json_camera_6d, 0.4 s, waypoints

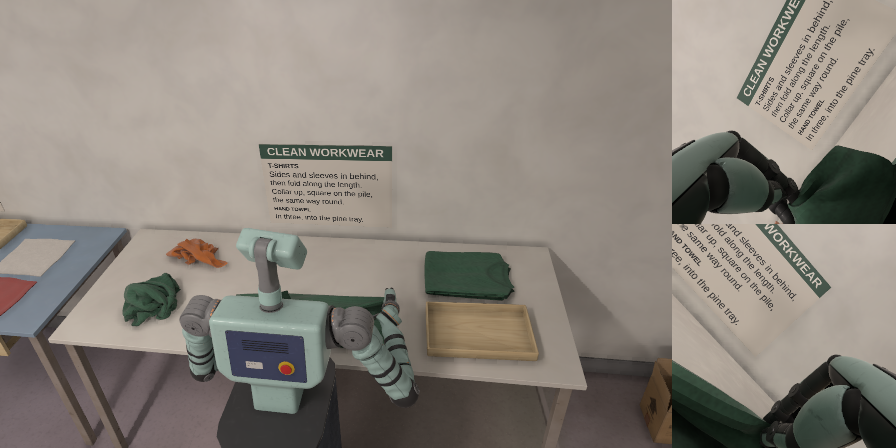R 212 293 2054, 15 28 95, 9 -96 26, 0, tips 12 30 105, 18 40 105, 3 40 106. L -249 271 2044, -11 29 95, -1 96 -29, 0, tips 10 -53 99, 17 -36 103, 4 -31 101. Base. Camera 1449, -6 -83 -55
{"right": {"position": [0.212, 0.293, 2.054], "rotation": [-0.984, -0.043, 0.172, 0.088, -0.960, 0.264], "gripper": 0.000, "thumb": [0.012, 0.030, 0.105], "index": [0.018, 0.040, 0.105], "middle": [0.003, 0.040, 0.106]}, "left": {"position": [-0.249, 0.271, 2.044], "rotation": [0.994, 0.043, 0.099, -0.013, 0.957, -0.289], "gripper": 0.000, "thumb": [0.010, -0.053, 0.099], "index": [0.017, -0.036, 0.103], "middle": [0.004, -0.031, 0.101]}, "base": [0.000, 0.000, 0.000]}

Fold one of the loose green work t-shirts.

{"right": {"position": [0.209, 0.315, 2.047], "rotation": [-0.984, -0.042, 0.173, 0.071, -0.983, 0.168], "gripper": 0.000, "thumb": [0.019, 0.073, 0.078], "index": [0.015, 0.014, 0.088], "middle": [0.006, 0.024, 0.095]}, "left": {"position": [-0.253, 0.321, 2.030], "rotation": [0.988, -0.079, 0.129, 0.109, 0.965, -0.240], "gripper": 0.000, "thumb": [0.019, -0.077, 0.080], "index": [0.015, -0.015, 0.089], "middle": [0.005, -0.024, 0.096]}, "base": [0.000, 0.000, 0.000]}
